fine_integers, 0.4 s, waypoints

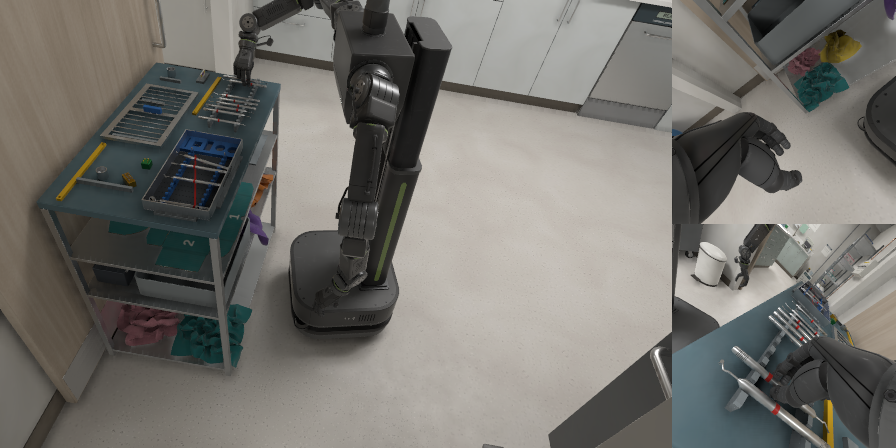R 393 -400 879, 1 5 -100, 25 97 5, 7, tips 12 28 105, 20 47 107, 6 48 106, -9 34 56, -18 33 50. L 141 380 535, -26 0 -97, -97 0 26, 30, tips 13 -18 105, 18 -61 105, 3 -60 105, -10 -61 102, -23 -62 92. Base. Camera 373 1216 1807, -17 -68 -72, -99 13 11
39339,-40026,87864,3963,31103,764,664,1250,2832,10533,2049,4747,10655,569,4765,10640,-853,3369,5551,-1810,3319,5007,14076,38030,53458,20842,-20827,-2716,3005,1258,-1790,10464,1767,-6081,10507,343,-6028,10528,-1043,-6127,10225,-2322,-6244,9191,0,0,0

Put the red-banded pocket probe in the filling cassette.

39326,-39984,89609,3959,31107,769,0,1344,3400,10313,1928,4378,10430,555,4507,10419,-853,3369,5251,-1761,3323,4659,14072,38041,53458,20853,-20892,-2649,2985,1265,-1763,10405,1762,-6011,10523,343,-6007,10433,-1045,-6118,10226,-2316,-6230,9191,-22,-36,-1
